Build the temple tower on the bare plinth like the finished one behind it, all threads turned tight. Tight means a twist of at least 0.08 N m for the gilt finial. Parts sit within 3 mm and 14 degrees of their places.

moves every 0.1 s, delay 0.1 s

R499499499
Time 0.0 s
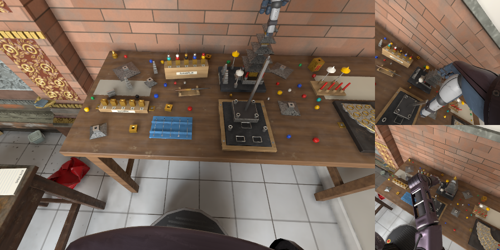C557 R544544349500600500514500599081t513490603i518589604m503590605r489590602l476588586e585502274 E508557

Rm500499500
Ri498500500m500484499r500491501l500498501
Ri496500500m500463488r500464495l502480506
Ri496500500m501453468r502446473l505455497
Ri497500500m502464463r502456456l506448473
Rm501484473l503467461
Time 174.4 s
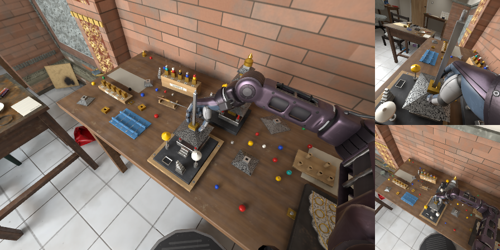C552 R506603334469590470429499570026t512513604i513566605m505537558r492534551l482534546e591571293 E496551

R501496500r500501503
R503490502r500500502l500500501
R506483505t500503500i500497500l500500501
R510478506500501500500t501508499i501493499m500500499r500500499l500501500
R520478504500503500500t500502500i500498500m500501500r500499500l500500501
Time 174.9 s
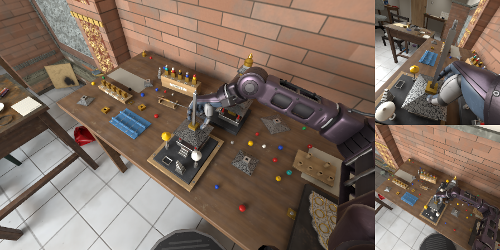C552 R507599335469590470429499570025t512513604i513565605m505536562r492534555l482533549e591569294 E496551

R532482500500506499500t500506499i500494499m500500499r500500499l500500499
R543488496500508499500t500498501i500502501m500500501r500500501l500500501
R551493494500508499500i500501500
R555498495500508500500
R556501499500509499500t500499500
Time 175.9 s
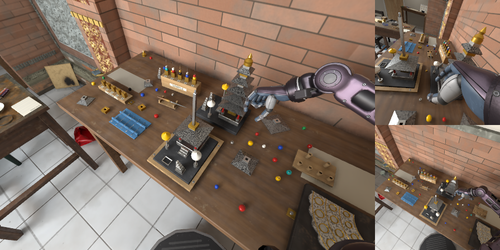C552 R552594338464591478448500586021t513516605i513562605m505536563r492534556l482533550e610560269 E496551

R548518522500509499500e500501499
R546519523500509499500e497504505
R546519524501509500500e495507510
R545520523500509500500e493509512
R544521522501509499500
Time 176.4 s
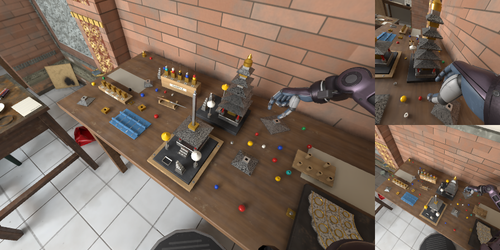C552 R577604349461591483461501592021t513516605i513562605m505536563r492534556l482533550e610562269 E496551

R538522519500509499500
R528522515500508499500
R516521509500506500500
R504518504
R498513500
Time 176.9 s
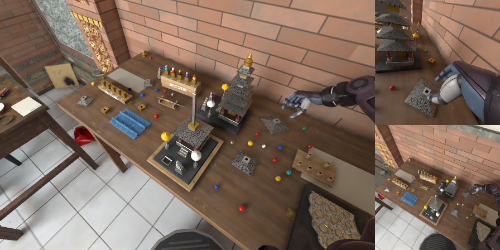C552 R594614357459591489474501597021t513516605i513562605m505536563r492534556l482533550e605567276 E496551

R497506499500501499500
hold
hold
R498499500
hold
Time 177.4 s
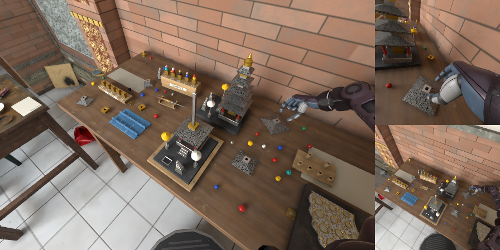C552 R594618358459591489476501597021t513516605i513562605m505536563r492534556l482533550e605569276 E496551

hold
hold
R496504499501500500500e501508498
R494510499e500511498
R491516499e499510499
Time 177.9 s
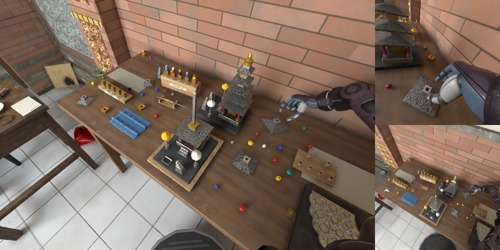C552 R593618358459591490476500597021t513516605i513562605m505536563r492534556l482533550e605568276 E496551

R491517498500500501500e498506501
R491515498
R494511498
hold
R498502499
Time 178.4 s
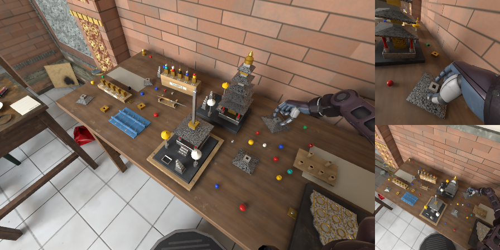C552 R590624357459590490476500597021t513516605i513562605m505536563r492534556l482533550e604571276 E496551

hold
Rt500506500i500496500
hold
hold
Rt500505500i500496500
Rt500504500
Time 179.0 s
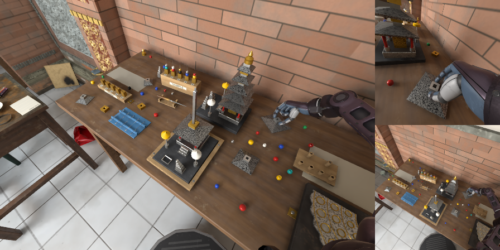C552 R589625357459590490476500597013t513522605i513558605m505536563r492534556l482533550e604571276 E496551

Rt500505500i500496500
Rt500505500i500496500
Rt499505499i499498500
Rt499504500i499501500
Rt500505499i501495499m500500499l500500499
Rt501509497i502490497m500500498r500500498l500500498
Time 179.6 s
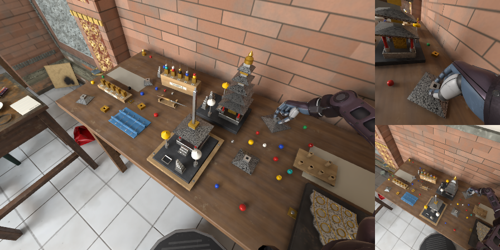C552 R590624357459590490476500597008t513526605i512557606m505536563r492534556l482533550e604571276 E496551

Rt501512496i502486496m500500497l501500498
R499496499m500500497r500500497l501500498
R498489499m500500497l501500498
R496478498500498500500t500510497i501490497m500500497r500500498
R492467496500495499500t501506498i501493498r500500498l500500498
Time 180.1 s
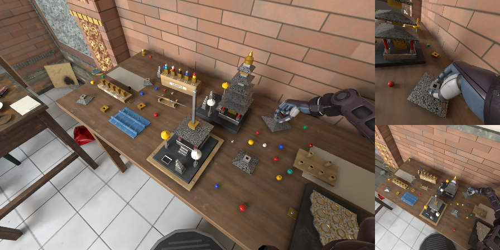C552 R589622357459590490476500597006t513527605i513555605m505537559r492534553l483533547e604571275 E496551

R485459492499492499500i501494498m500500497r500500498l500500498
R477454487499491500500t501508498i501493498r500500498
R471452483499490501500t501509497i501492498r500501498l500501498
R467452482499489501500t501510497i501490498m500501498
R464454482499489501500t501511496i502489497r500501498
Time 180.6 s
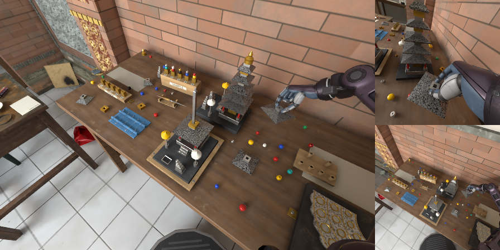C552 R578599351461590482460501592007t513527604i513555605m505537555r492534549l482534544e608562272 E496551

R462457482499490501500t501512496i502488496m500501498l500501499
R460458482500491501500
R459459482500491501500r499501499l500501499
R458461483501491502500e498491506
R456462483501491502500e496490510
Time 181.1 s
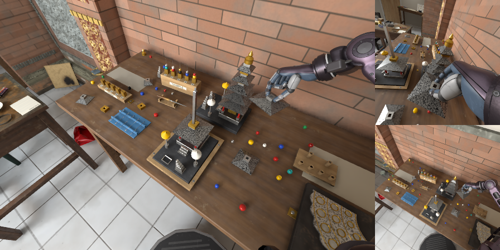C552 R561580343464590476448501585007t513527604i513554605m505538553r492535548l482535543e609558272 E496551

R454464484501491502500
R453466485501491502500
R451468487501491502500e489490520
R450470489501491502500e487484523
R447472491501490502500
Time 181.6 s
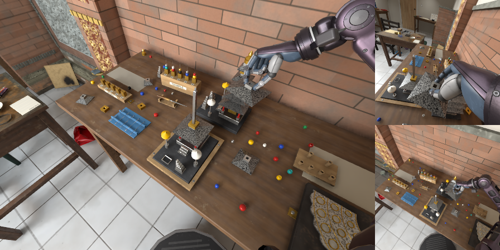C552 R536562335465590473434497575007t513527604i513554605m505538553r491536548l482535543e603552282 E496551

R445475494501490501500
R446479497501490500500e474479529
R448484499501490499500e472475527
R456492499500491498500e474478522
R467503499499492497500e478490518
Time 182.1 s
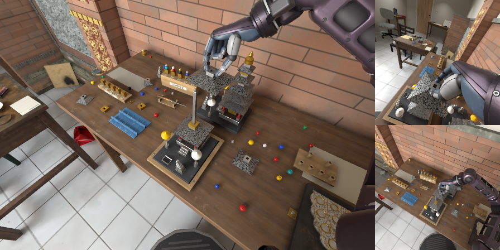C552 R511553334471590468422498562007t513527604i513554605m505538553r491536548l482535543e590542297 E496551

R481511500499494498500e486497511
R491516500500497499500
R497514499
hold
R500501499
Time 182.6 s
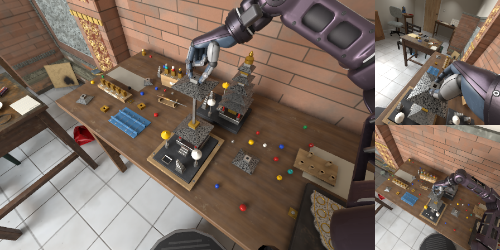C552 R506559334475591466419500558007t513527604i513554605m505538553r491536548l482535543e587543300 E496551

hold
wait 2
R498502499501501499500
R498505498502501498500
R498510498502501498500
R499515499
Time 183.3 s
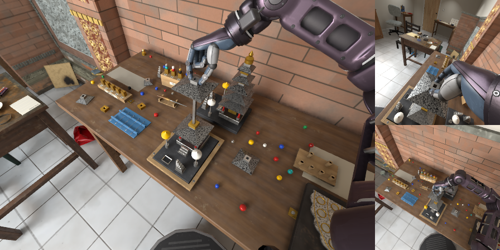C552 R506560334476591467419500559007t513527604i513554605m505538553r491536548l482535543e587543299 E496551

R500521499
R500525499
R499534499
R499541499
R499544499
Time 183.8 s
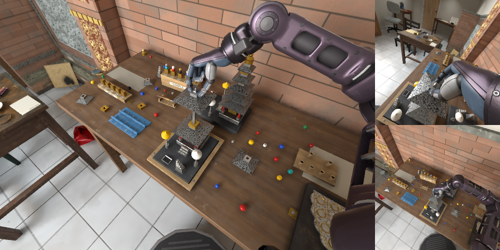C552 R506574334476592468419500559007t513527604i513554605m505538553r491536548l482535543e589550298 E496551

R500543499e504517496
R499537499
R499530499
R499520499
R500513499
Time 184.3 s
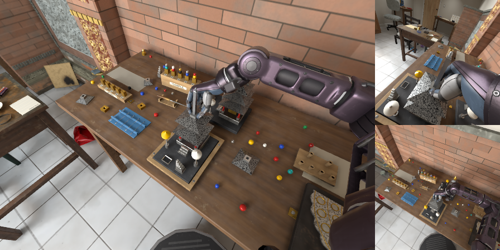C552 R506591334476592468419500559007t513527604i513554605m505538553r491536548l482535543e590557297 E496551

hold
hold
R499500499
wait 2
Rt501506499i501494499
Rt500501500i500499500
Rt500498500i500502500
Rt500496500i500504500
Rt500491500i500507500m500499502r500500501l500500501
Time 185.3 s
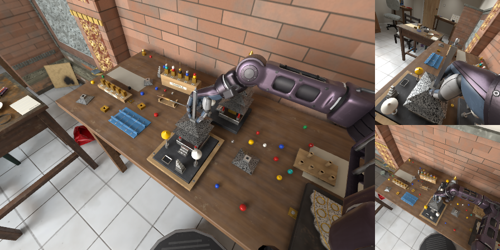C552 R506595334476592468420500559010t513525604i513556605m505538553r491536548l482535543e590558297 E496551

R499500499t500491500i500508500m500499506r500499504l500498504
Rt500494500i500503500m500498506r500499503l500499503
Rm500499506r501498503l501498504
R500496500m500500504r500498503l501499503
R502489503
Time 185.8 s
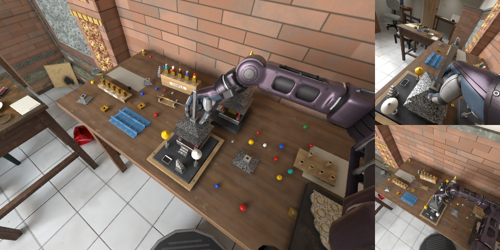C552 R506595334476592468420500559020t513517604i513563605m505536559r491534551l482534546e590559297 E496551

R504483504500501500500t500497500i500503500r500500502
R507482504500502500500m500500501l500500501
R515486499500505500500t500497500r500500501l500500501
R525493492500508500500r500500501l500500501
R537499485499512500500
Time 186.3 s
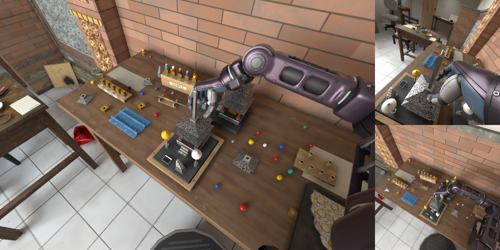C552 R509588335475592469421500562024t512514604i513565605m505536562r492533554l482533549e592556296 E496551

R547501482499514500500r500501501
R553500482500516500500
R555499482500516500500
R553498482500516500500
R551497483500516500500
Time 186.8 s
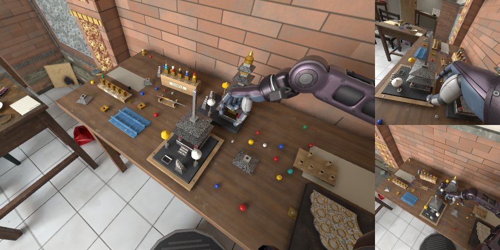C552 R532588328468591475439500579025t512513604i513565605m505536562r492534555l482533550e608554274 E496551

R542498486500515500500
R527499491500511500500
R512500496500506500500
R504500499
R500500500499501500500
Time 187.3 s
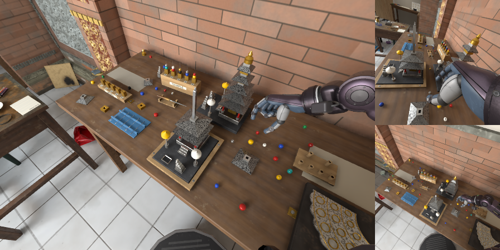C552 R550587322463591483457499591025t512513604i513565605m505536562r492534555l482533550e615551254 E496551

hold
hold
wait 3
R499500501
hold
hold
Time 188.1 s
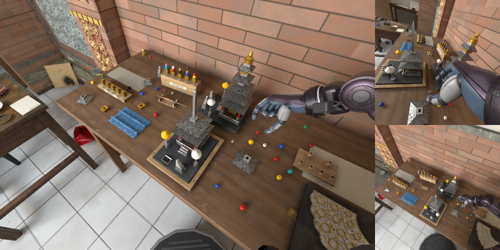C552 R550587322462591483458500591025t512513604i513565605m505536562r492534555l482533550e615551254 E496551

hold
B501500505
B502499519
B504499538
B505498552
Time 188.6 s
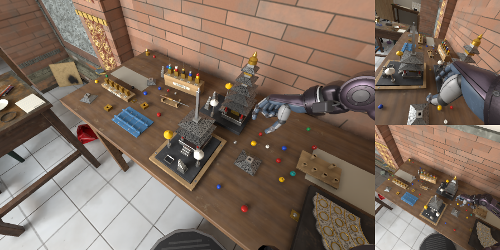C551 R550587323462591483458499591025t512513604i513565605m505536562r492534555l482533550e615551255 E496551

B506498554
B505498547
B503499529
hold
hold
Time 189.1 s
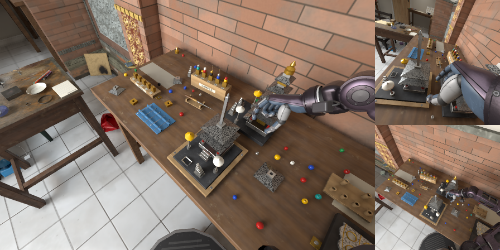C552 R550588322463591483458500591025t512513604i513565605m505536562r492534555l482533550e615551254 E496551

hold
hold
hold
R505499500500502501500
R513498500500505501500
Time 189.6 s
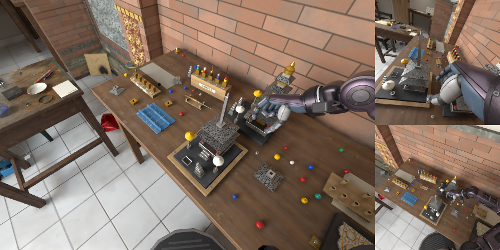C552 R551587323462591483458500591025t512513604i513565605m505536562r492534555l482533550e615551254 E496551

R527497501500509502500
R539496502499511502500
R548497506499513502500
R551500512499514502500
R550506519500514502500
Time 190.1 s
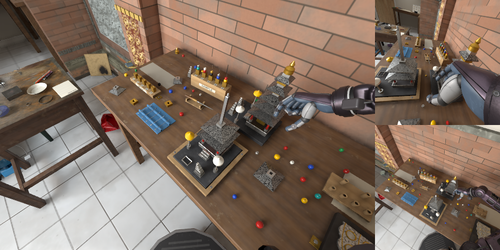C552 R568586325457589489474499597025t512513604i513565605m505536562r492534555l482533550e616549246 E496551

R547511526500513502500
R542516531500512501500
R537519535500512501500
R531522539500512501500
R528524541500512501500
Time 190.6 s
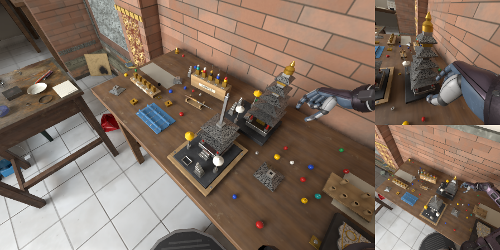C552 R590593339452588499496499600025t512513604i513565605m505536562r492534555l482533550e616550249 E496551

R524527542500512501500
R520529543500512501500
R517531543500512501500
R513531542500512501500e482517541
R508531537501511501500e481517538
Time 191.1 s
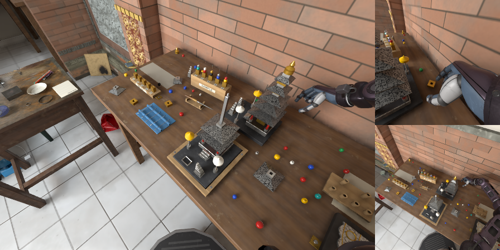C552 R602608362450586509518500598025t512513604i513565605m505536562r492534555l482533550e610559270 E496551

R503529531501510501500
R497525520501507501500
R493519511500504501500
R494510504
hold
